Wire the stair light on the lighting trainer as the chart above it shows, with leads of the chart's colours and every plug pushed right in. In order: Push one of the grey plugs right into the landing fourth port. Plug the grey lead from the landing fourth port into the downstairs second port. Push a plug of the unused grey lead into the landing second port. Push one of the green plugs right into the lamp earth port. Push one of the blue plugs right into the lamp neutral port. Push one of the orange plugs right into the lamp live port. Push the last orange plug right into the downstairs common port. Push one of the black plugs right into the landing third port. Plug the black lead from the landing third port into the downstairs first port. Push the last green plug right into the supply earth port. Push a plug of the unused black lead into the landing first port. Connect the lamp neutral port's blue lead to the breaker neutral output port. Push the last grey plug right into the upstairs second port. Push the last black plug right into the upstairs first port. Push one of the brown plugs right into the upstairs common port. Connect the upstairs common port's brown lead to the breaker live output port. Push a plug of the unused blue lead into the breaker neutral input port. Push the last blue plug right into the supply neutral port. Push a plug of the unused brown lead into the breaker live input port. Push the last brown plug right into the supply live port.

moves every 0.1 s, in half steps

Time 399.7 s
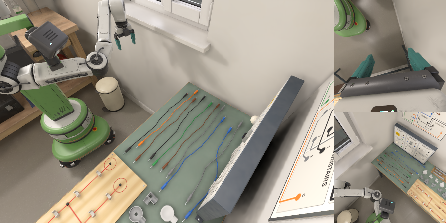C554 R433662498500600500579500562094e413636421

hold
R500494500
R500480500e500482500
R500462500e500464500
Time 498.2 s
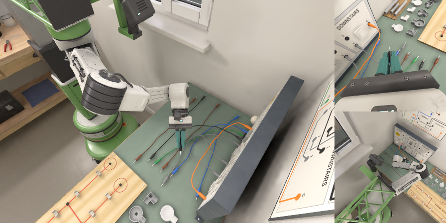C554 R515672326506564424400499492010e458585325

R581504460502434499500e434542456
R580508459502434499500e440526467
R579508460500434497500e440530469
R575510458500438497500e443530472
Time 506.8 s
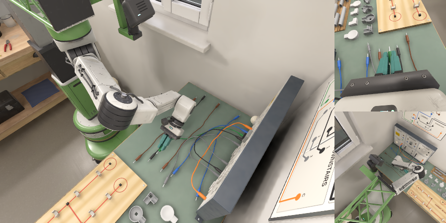C554 R492688336453565440421501562010e464602326

R549414605498446501500e571400571
R553420607500446503500e558434566
R568426602501446502500e551452564
R583430592500446500500e546456563
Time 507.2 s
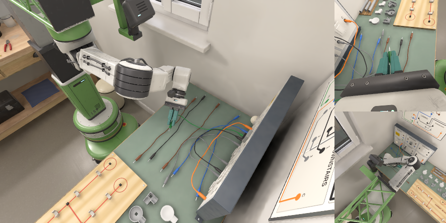C554 R503673355476564427405500531010e477586340

R601436577500444500500e539464559
R618442563500444500500e531470552
R631452547500444500500
R636458531500444500500e513498518
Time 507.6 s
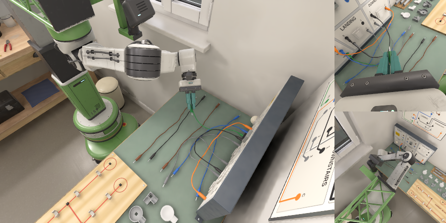C554 R531660370511564424401499485010e484579351

R640464520502444499500e506502508
R642470511500444497500e503506500
R646474500500442497500e498524486
R645480485500444497500e493528477
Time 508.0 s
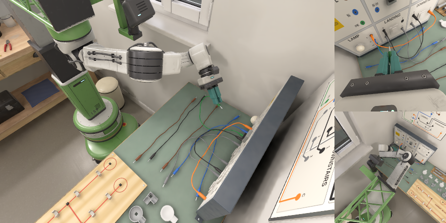C554 R561654372540565435415499447010e485581352

R631490460500448497500e485522470
R614500440499454498500e482522466
R588508434500466500500e485526470
R566510442502480499500e494522484
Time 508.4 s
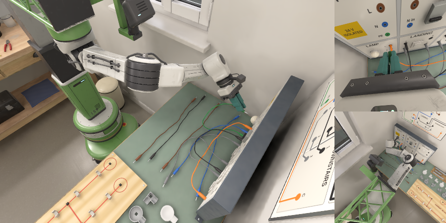C554 R583654362557565449433499425010e483586347

R543506458
R525504474
R511504485
hold
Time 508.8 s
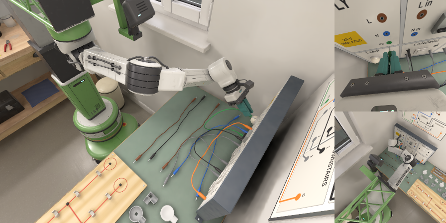C554 R588654357558564450435500424010e483589346

R500500497
hold
hold
R505500493
R512500487
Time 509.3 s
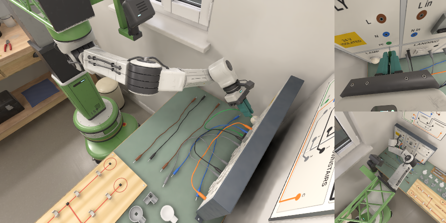C554 R589654356558564450435500424010e483589346

R517500486
R515498487
R517498486
R517498483
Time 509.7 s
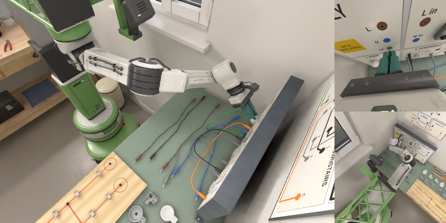C554 R592654354558564450435500424010e484591347

R520498480
R520498480
R517500483
hold
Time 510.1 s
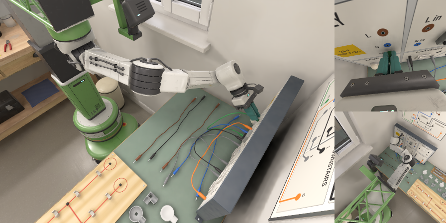C554 R594655352557566451435500424010e485592348

R508498491
R502498496
R502498499
R500498500
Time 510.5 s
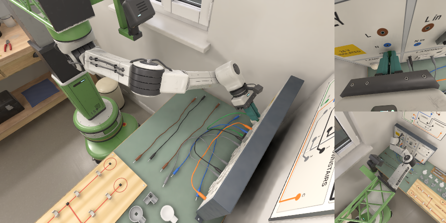C554 R594655352558565451435500424010e485592347

R500498500
R499498498
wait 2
R500498500499500498513
hold
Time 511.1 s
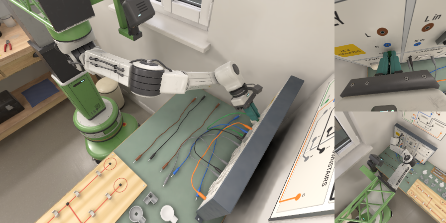C554 R594655352558564450435500424010e485592347

hold
hold
hold
hold
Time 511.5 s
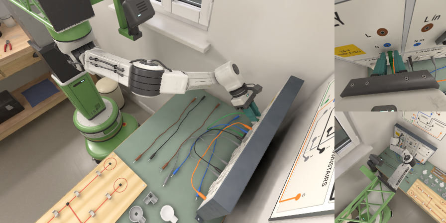C554 R594654352558564450435500424023e485592347

R494494505e500488503
R485484513
R469470529
R449462548
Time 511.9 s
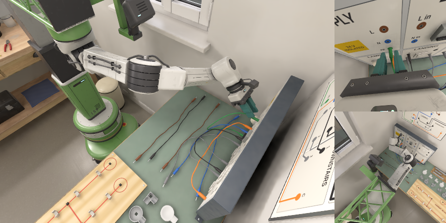C554 R589650356559564450435500424023e483588347

R434466571501492502503
R427486590500480503500
R425512600498466501500
R427532606500452500500
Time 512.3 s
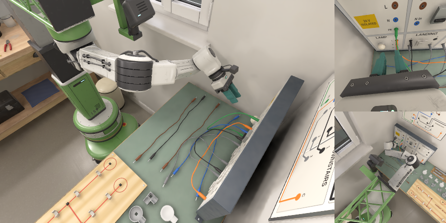C554 R574649375567564461450500413026e478582343

R432550602501442502500
R436564598501438502500
R438576594500436500500
R441588589500436500500
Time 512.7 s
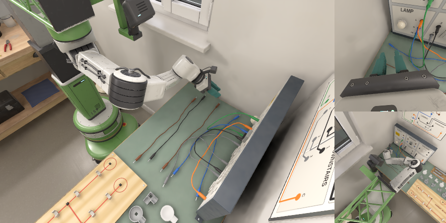C554 R561663395576564493492499400026e473590335

R446594585500436500500
R449600579501436502500
R454602576501434502500
R461602572500434500500
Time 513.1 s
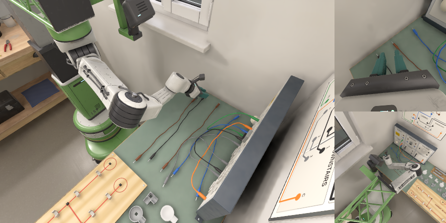C554 R551683412571564528537500407026e470607330

R472592563500440500500
R486578548501448502500
R496560532501462502500
R503538519500480500500
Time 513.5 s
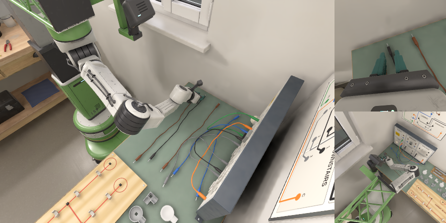C554 R549698421558564549565500424026e470619331

R503520510500492500500
R503508503
R501504502
hold
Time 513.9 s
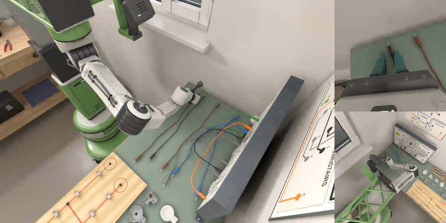C554 R549700421557564551566500425026e471622332

hold
hold
R513510512500498500500
R528524524500496500500
R532530528500496500500
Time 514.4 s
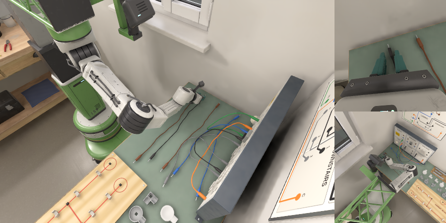C554 R552702424557564551567500426026e474624335

R526528525500496500500
R517522514
R508518506
hold
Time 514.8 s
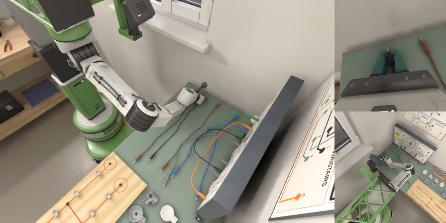C554 R556707427556565552569500427026e477629339

hold
R500502500500500500474
hold
hold
hold
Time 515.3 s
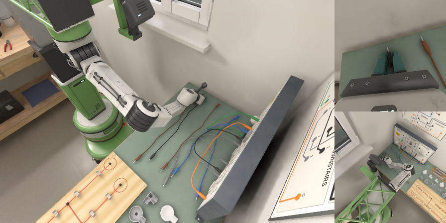C554 R556708427556564553569500427016e477629339

hold
hold
R498502501
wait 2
R497486500
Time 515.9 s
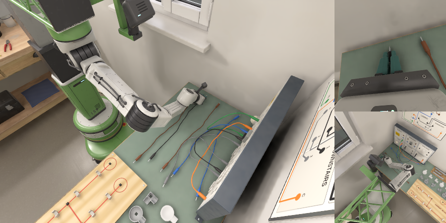C554 R556708427556564553569500427010e477629339

R492464494500502500500
R484432474500512500500
R477410454500524500500
R468400431500536500500
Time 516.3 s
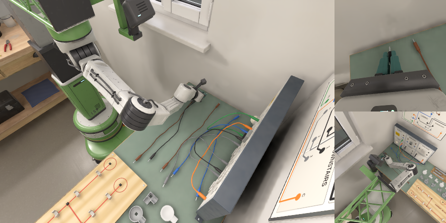C554 R553695422560564547562500421010e474617334

R463402413500546500500
R460408400500552500500
R461416392500552500500
R465430381500552500500
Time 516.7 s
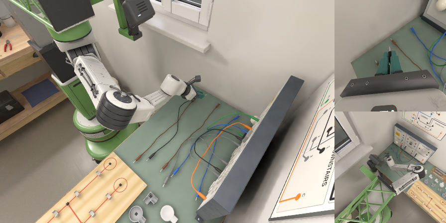C554 R545675402573564524531500405010e461600324

R473446371500554500500
R482466364500554500500
R489482357500554500500
R498502355499554498500
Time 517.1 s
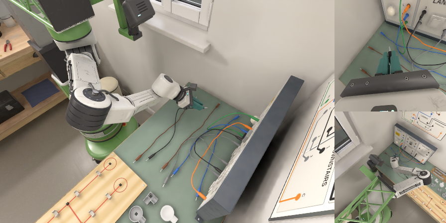C554 R540667377576564498497501400010e447591319

R507514356499554498500
R514522358498554501500
R522524361498552501500
R536524373500550500500
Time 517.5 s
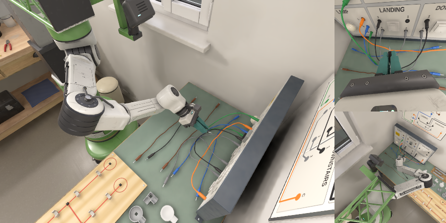C554 R543671343568564466455500411010e444594317

R551522387500544500500
R558516414500530500500
R556512442500516500500
R543506467
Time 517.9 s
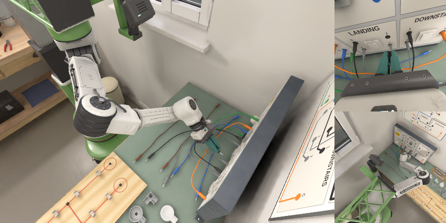C554 R554675323558565451435500424010e451599319

R527502482
R514500491
R506500498
hold
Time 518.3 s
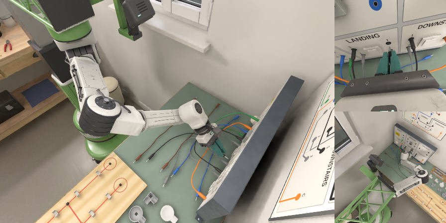C554 R557676321558565451435500424010e453600320

hold
hold
R507500496
R514500491
R515500487
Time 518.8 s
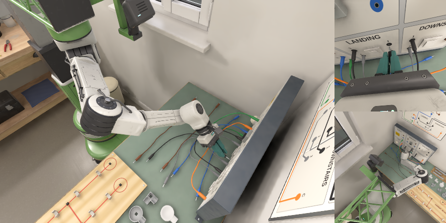C554 R559676320558565451435500424010e454600320

R516498484
R517498486
R518498485
R523498481
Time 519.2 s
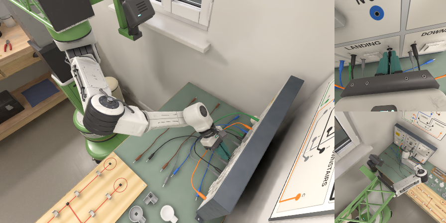C554 R562676317558565451435500424010e455601321

R523498481499500498500
R521498482
hold
R509498492
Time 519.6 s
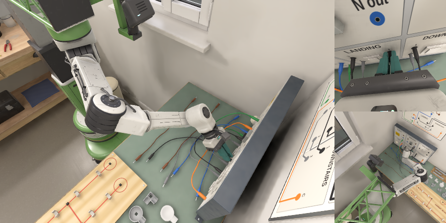C554 R563676316557566451435500424010e456601322

R503498497
R502498499
R500498500
R500498500
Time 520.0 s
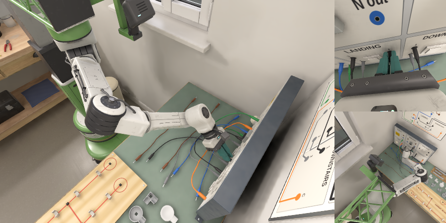C554 R563676316558565451435500424010e456601321

hold
hold
R500498500499500498513
hold
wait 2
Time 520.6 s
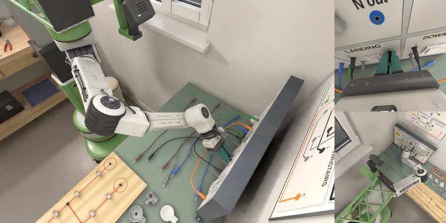C554 R563676316558565451435500424016e456601321

hold
R498500501
R494494505e501490502
R485484513
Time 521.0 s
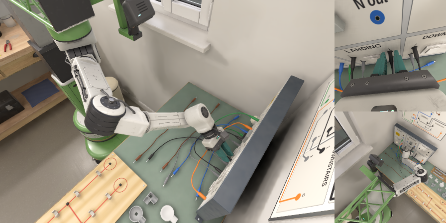C554 R563675316558564450435500424023e456601321

R465466527
R437450543
R409446550500504500511
R385456553500512500500e446444488
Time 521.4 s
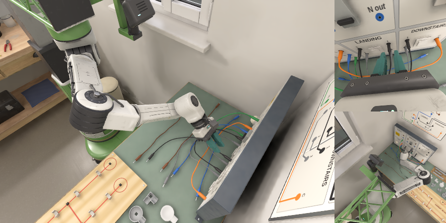C554 R550666324558564450434501425023e448592319

R372470550501524502500
R363484545500538503500
R364510534498550501500e492522491
R369544519498556501500
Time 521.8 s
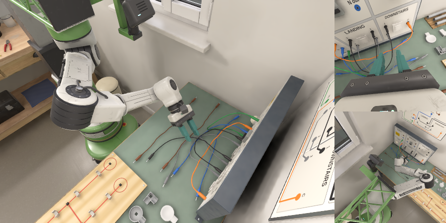C554 R523663334544564437418500443034e442588317

R386580502501558502500
R410608487500558500500
R441620471498560501500
R475620458500558503500
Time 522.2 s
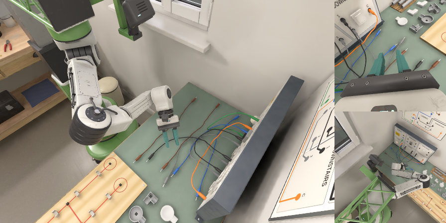C554 R504683331515564425402501481034e446609316

R506596451500554500500e535584520
R530562451500546500500
R537534461500532500500
R531518474500516500500
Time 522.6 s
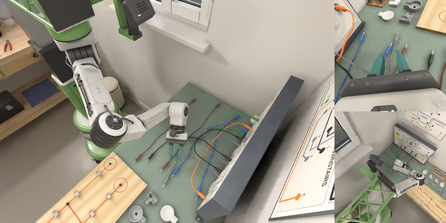C554 R508699321489564424401500515034e453622321

R517508486500506500500
R506502495
R502500499
hold
hold
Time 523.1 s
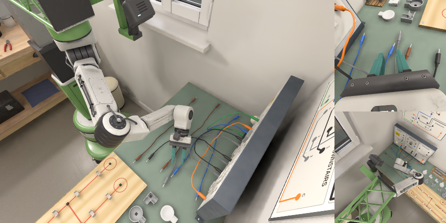C554 R510700319487564424402500517034e454623321

R497510481500496500493
R495522463500492500500
R492526457500492500500
R495522463500494500500
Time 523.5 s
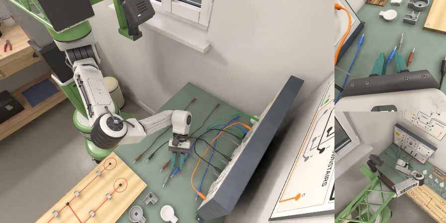C554 R510703314489564424401500514028e451624320

R502514477
R509508489
R510508497
R507510499
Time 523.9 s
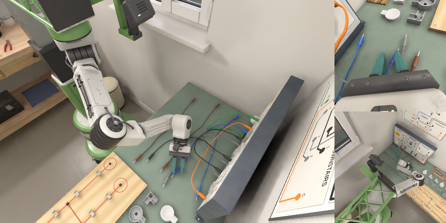C554 R511706310490564424401500512027e451625320

R503508500
R500508503
hold
R500502500
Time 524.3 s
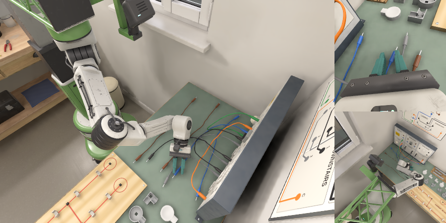C554 R511708310491564424401500512027e452626321

R500502500502498499473
hold
hold
R500502500500500500500
